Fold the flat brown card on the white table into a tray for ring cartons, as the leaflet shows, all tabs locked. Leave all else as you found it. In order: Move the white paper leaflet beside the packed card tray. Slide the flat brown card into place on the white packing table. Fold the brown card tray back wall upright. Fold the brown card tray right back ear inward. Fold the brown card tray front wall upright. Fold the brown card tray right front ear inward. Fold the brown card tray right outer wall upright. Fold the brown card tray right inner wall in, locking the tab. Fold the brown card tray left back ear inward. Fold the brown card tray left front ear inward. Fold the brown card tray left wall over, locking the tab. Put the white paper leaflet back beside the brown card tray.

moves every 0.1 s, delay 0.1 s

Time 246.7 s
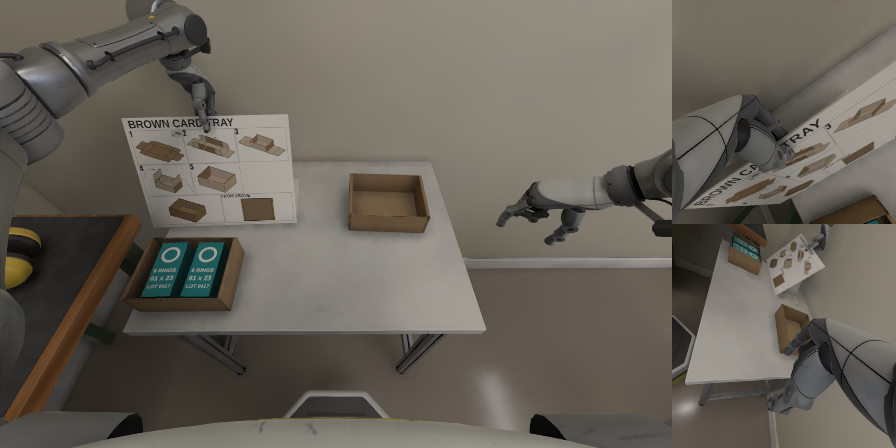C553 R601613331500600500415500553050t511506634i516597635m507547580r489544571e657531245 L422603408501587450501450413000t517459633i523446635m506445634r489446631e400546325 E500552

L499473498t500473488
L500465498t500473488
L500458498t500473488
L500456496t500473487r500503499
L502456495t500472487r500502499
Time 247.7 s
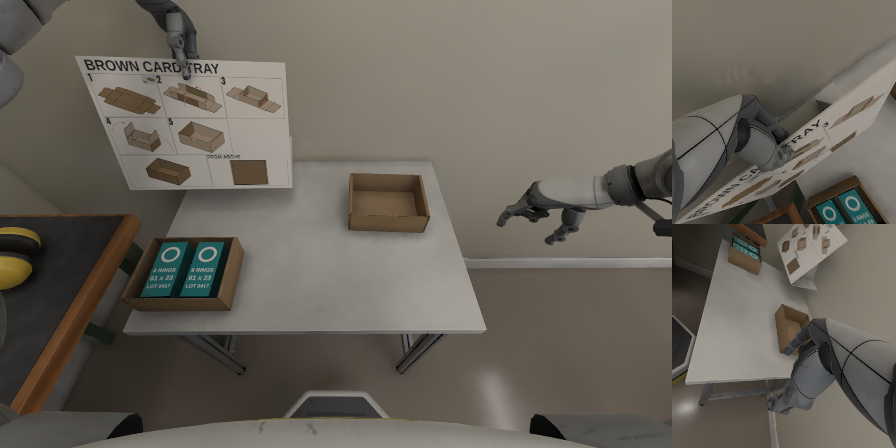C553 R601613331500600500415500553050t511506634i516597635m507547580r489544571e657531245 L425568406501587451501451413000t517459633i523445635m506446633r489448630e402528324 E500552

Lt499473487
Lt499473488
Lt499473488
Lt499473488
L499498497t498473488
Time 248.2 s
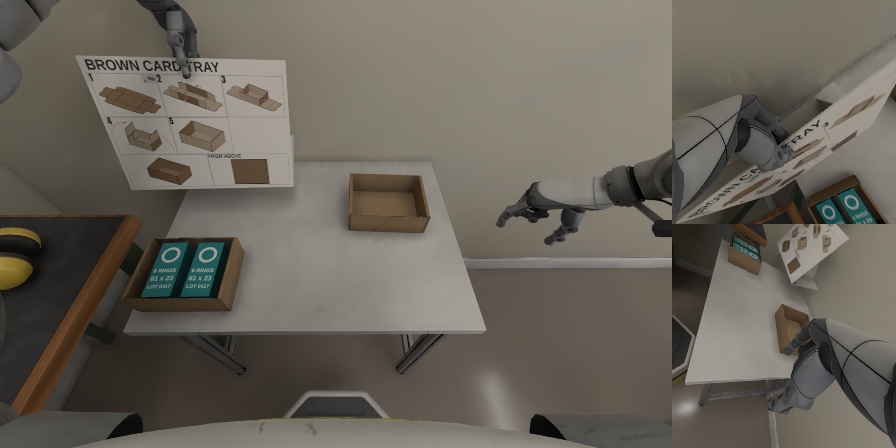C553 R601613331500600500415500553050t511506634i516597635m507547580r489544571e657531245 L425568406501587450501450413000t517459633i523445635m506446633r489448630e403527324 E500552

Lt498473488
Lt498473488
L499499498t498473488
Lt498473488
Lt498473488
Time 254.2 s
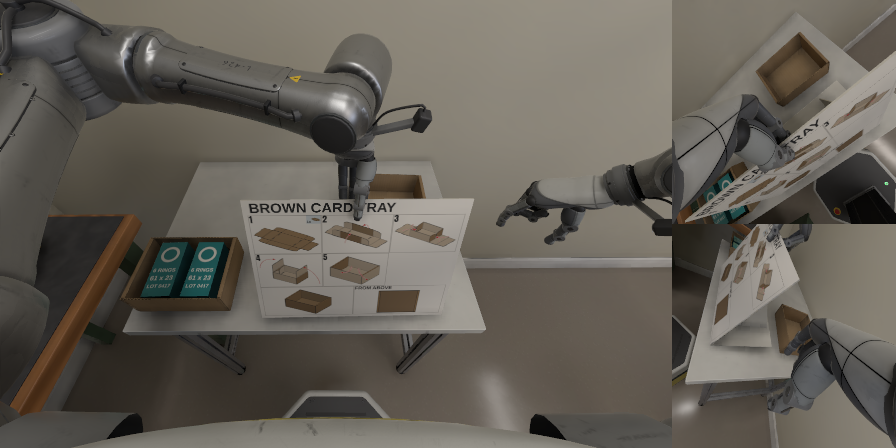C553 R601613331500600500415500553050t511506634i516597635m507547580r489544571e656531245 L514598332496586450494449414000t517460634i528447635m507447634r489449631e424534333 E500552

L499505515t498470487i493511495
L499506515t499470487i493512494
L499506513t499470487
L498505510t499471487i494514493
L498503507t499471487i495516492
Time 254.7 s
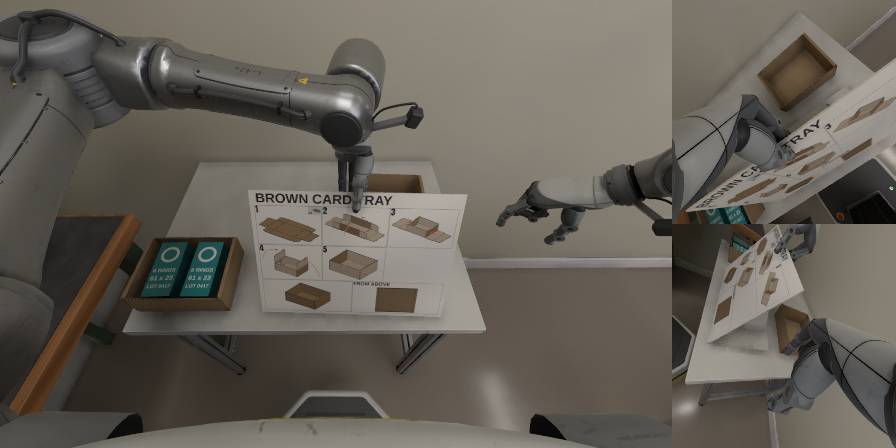C553 R601613331500600500415500553050t511506634i516597635m507547580r489544571e656531245 L514602340496586449494449414000t517460634i525446635m507446634r489447631e425537334 E500552

L499502504t499481493i498511495m500504498r500504498
Lt499496499i501504499m500501500r500501500
L499499500t500501500i499499500m500499500r500499500
Li501499500r500499500
Li501498500m500499500r500499500
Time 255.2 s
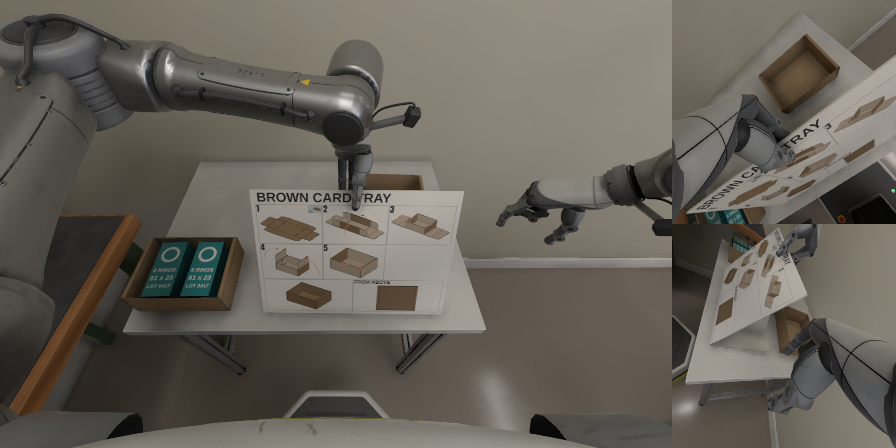C553 R601613331500600500415500553050t511506634i516597635m507547580r489544571e656531245 L514603343496586449494449414001t516462634i525445635m507446635r489447631e425538334 E500552

Lt500500499i500498500m500498500r500498500
Lt500502499i500496500m500496500r500496500
Lt499506499i500490500m500490500r500489500
Lt498510500i500487501m500487501
Lt498510500i500486500m500486501r500487500
Lt498510501i500488500m500487501r500490500
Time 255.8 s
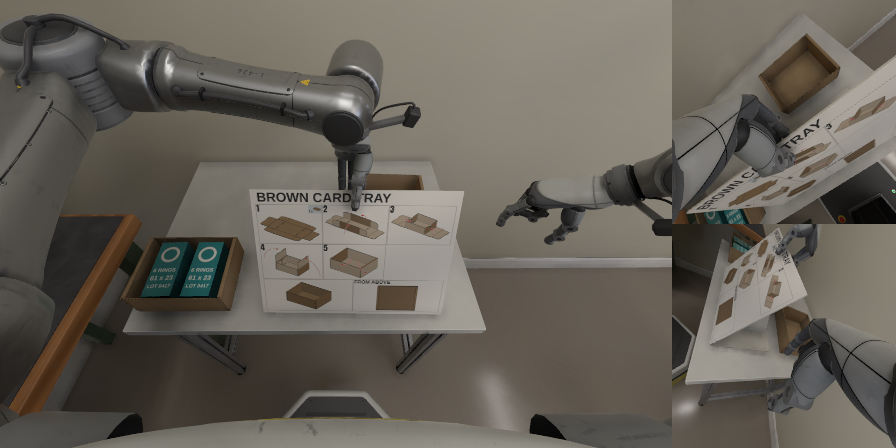C553 R601613331500600500415500553050t511506634i516597635m507547580r489544571e656531245 L514603343496586450494449414016t516468633i525436635m507436635r489437631e425538334 E500552

Lt498510500i500488499m500488500r500489500
Lt498510500i500489500m500489500r500488501
Lt498510500i500489500m500489500r500487501
Lt499506500r500489500
Lt500502500
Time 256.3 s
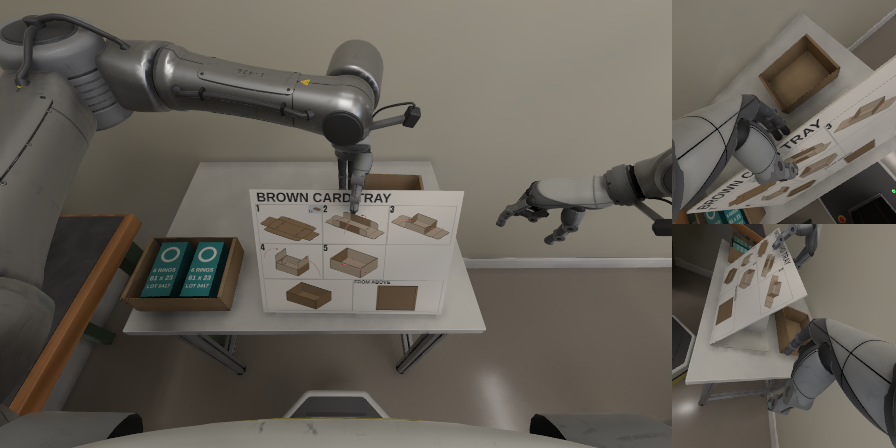C553 R601613331500600500415500553050t511506634i516597635m507547580r489544571e656531245 L514603343496586450494449414050t513483634i525417635m507417635r489419632e425538334 E500552

Lt500499500
hold
hold
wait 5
L499491500503500500500t500502500i500498500m500498500r500498500
L499480501507500500500
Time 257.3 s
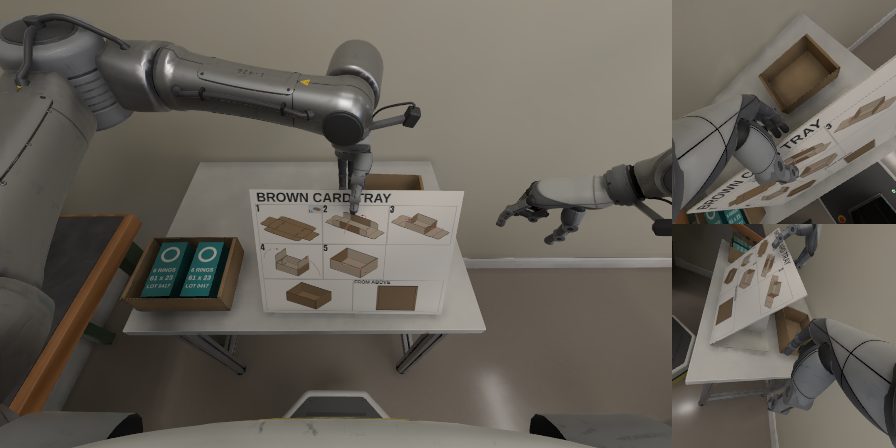C553 R601613331500600500415500553050t511506634i516597635m507547580r489544571e656531245 L514602343496586450494450414055t513485634i525413635m507413635r489413631e425538334 E500552

L499470499511500500500
L499464495514500500500
L496457493514500500500
L489454494512500501500t500501500i500499500m500499500r500499500
L476461496507500501500t499505500i500495500m500495500r500495500e481473488
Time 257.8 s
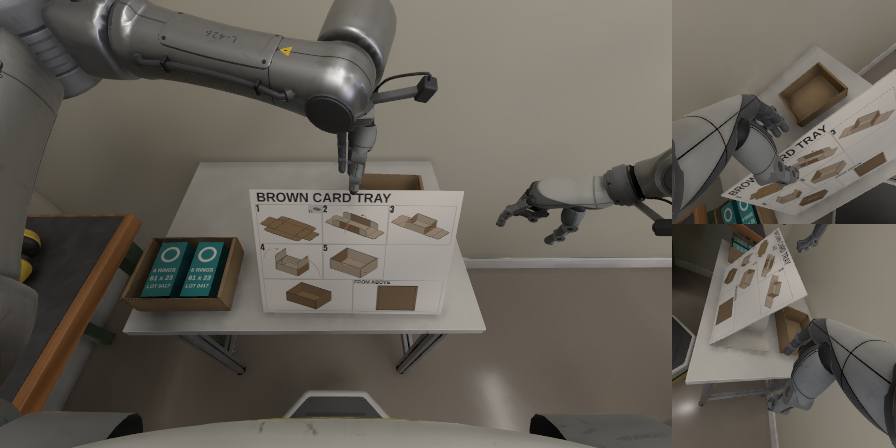C553 R601613331500600500415500553050t511506634i516597635m507547580r489544571e656531245 L513584342496595470494470405059t512487634i525412635m507411635r489411631e423527332 E500552

L463470498504500500500e466480484
L455478498502500500500
L452483497501500500500
L451489497
L450494496500500501500
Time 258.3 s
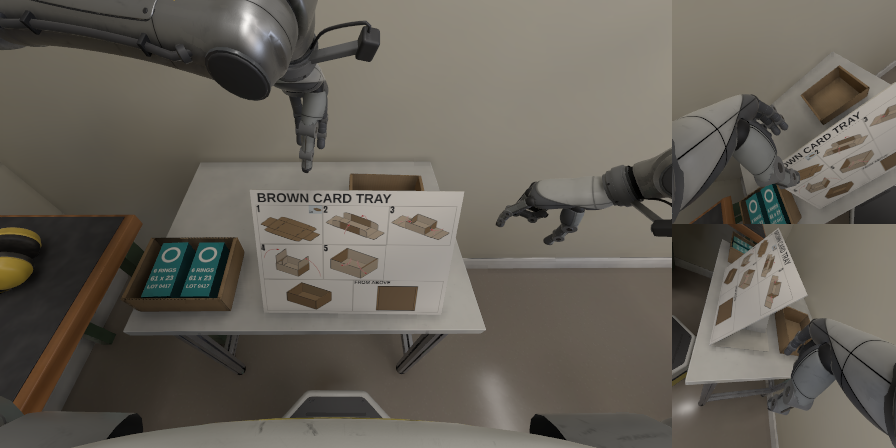C553 R601613331500600500415500553050t511506634i516597635m507547580r489544571e657531245 L492571342496597478494477403068t512491634i525407635m507406635r489406631e405517322 E500552

L450496496
L450498496
L450498496500500500500
L449499496
L450499496e465500459
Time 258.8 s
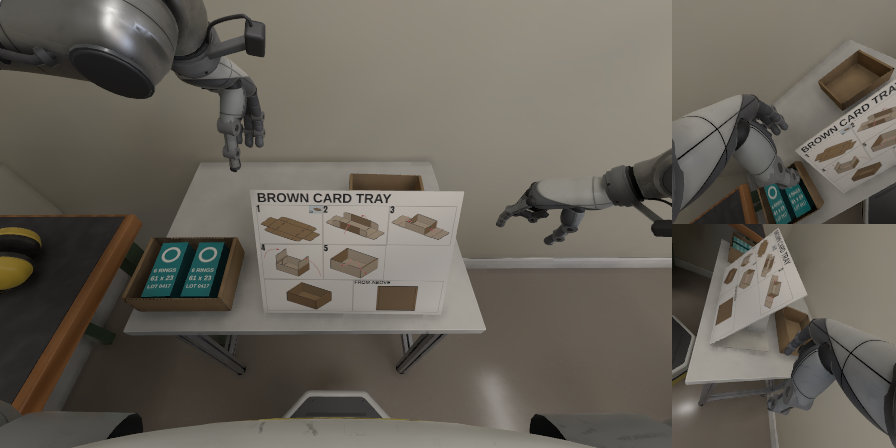C553 R601613331500600500415500553050t511506634i516597635m507547580r489544571e657531245 L466570341496598478494478403068t512491634i525407635m507406635r489406631e381518306 E500552

L450498496500500501500
L450498496
L454498497501500500500
L471499497
L489499498
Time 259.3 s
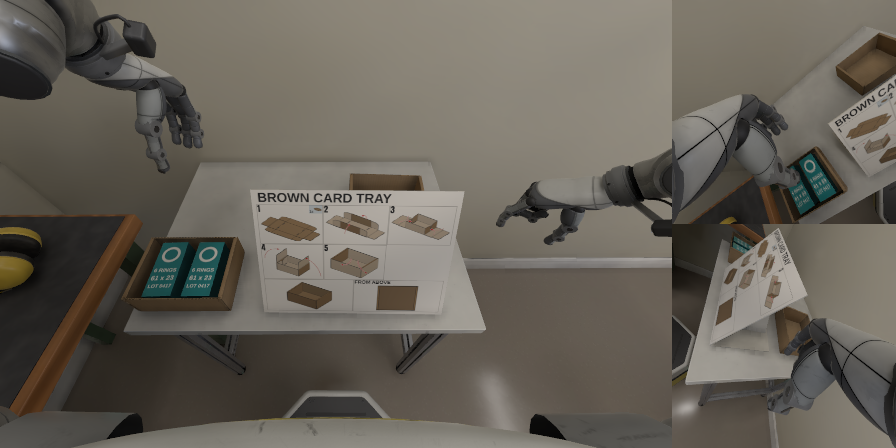C553 R601613331500600500415500553050t511506634i516597635m507547580r489544571e657531245 L441569340496598479494479402068t512491634i525407635m507406635r489406631e364519282 E500552

hold
hold
hold
hold
L500500498
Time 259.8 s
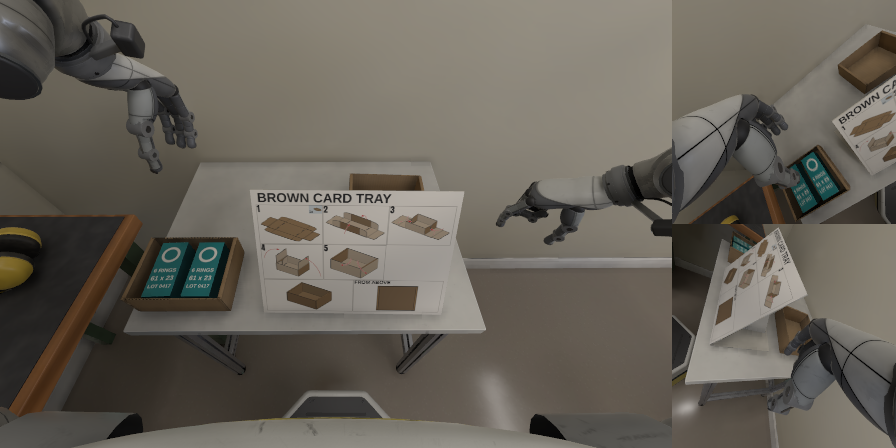C553 R601613331500600500415500553050t511506634i516597635m507547580r489544571e657532245 L440569339496598479494479402068t512491634i525407635m507406635r489406631e362519279 E500552

L500500498
hold
hold
hold
hold
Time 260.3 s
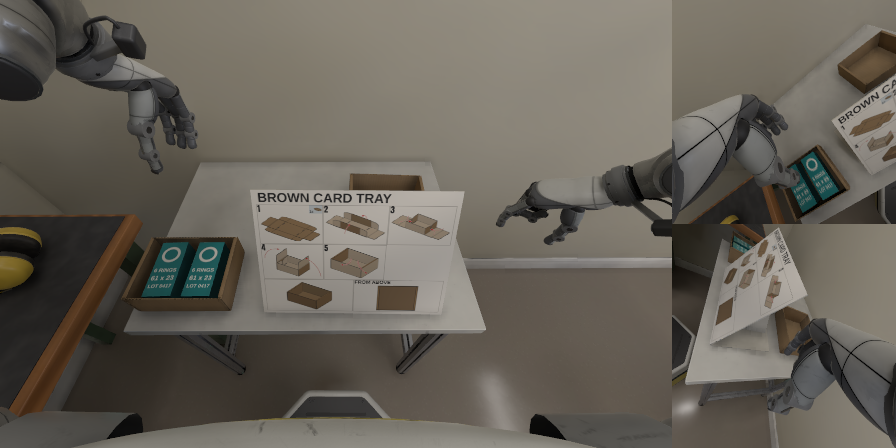C553 R601613331500600500415500553050t511506634i516597635m507547580r489544571e657532245 L440569339496598479494479402068t512491634i525407635m507406635r489406631e362519279 E500552

hold
hold
hold
hold
hold
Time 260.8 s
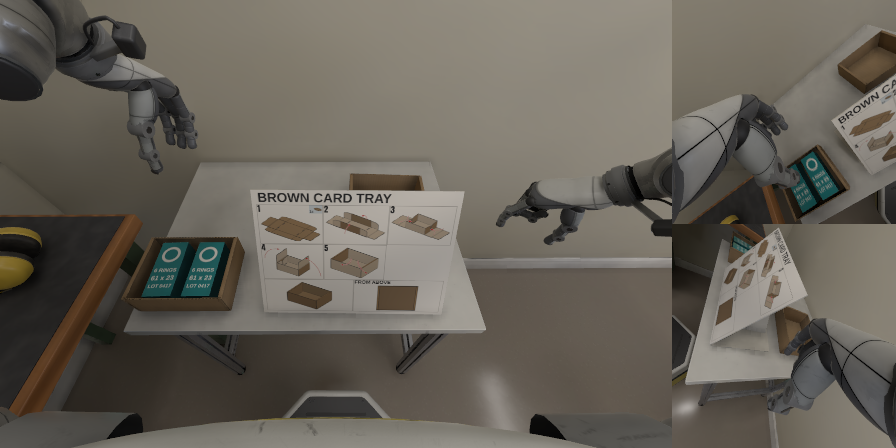C553 R601613331500600500415500553050t511506634i516597635m507547580r489544571e657531245 L440569339496598479494479402068t512491634i525407635m507406635r489406631e362519279 E500552

done
